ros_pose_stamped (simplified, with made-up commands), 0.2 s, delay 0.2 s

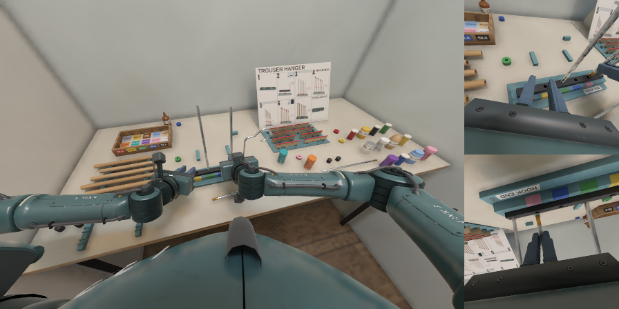R 491 22 873, 83 25 -50, -29 96 0, 7. L 440 173 864, 86 -12 -49, -14 -99 0, 24. Base. Head 3 46. Camera 110 4 1287, 70 3 -72, 5 -100 0
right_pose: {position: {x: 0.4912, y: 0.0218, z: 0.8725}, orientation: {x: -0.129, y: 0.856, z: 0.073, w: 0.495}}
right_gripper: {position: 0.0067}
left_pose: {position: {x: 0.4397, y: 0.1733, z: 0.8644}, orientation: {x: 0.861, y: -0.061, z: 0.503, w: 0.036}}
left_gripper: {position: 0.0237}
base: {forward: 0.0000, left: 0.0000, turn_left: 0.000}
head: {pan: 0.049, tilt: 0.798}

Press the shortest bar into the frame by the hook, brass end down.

right_pose: {position: {x: 0.4903, y: 0.0224, z: 0.8625}, orientation: {x: -0.129, y: 0.857, z: 0.073, w: 0.494}}
right_gripper: {position: 0.0003}
left_pose: {position: {x: 0.4399, y: 0.1733, z: 0.8642}, orientation: {x: 0.861, y: -0.061, z: 0.503, w: 0.036}}
base: {forward: 0.0002, left: -0.0002, turn_left: 0.000}
head: {pan: 0.052, tilt: 0.796}
